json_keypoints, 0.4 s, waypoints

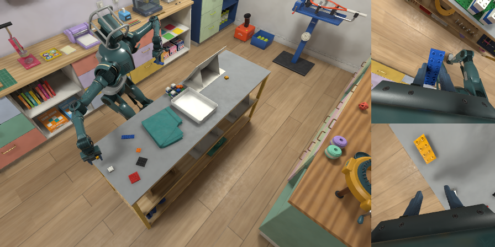R 148 -771 887, 1 -1 -100, 74 67 0, 54. L 296 216 973, 0 0 -100, -24 -97 0, 31. Base. Camera 837 -1265 2114, -12 59 -80, 98 20 1
{"right": {"points": [146.6, -769.7, 1007.0, 120.0, -795.9, 887.1, 175.3, -746.1, 887.0]}, "left": {"points": [295.9, 216.5, 1093.1, 289.6, 191.5, 973.1, 301.6, 240.8, 973.0]}, "base": [0.0, 0.0, 0.000]}

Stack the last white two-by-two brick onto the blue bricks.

{"right": {"points": [146.4, -769.7, 1007.0, 120.0, -796.0, 887.0, 175.3, -746.2, 887.0]}, "left": {"points": [296.1, 216.3, 1093.1, 290.7, 195.4, 973.1, 300.7, 236.6, 973.0]}, "base": [-2.9, -30.5, 0.110]}
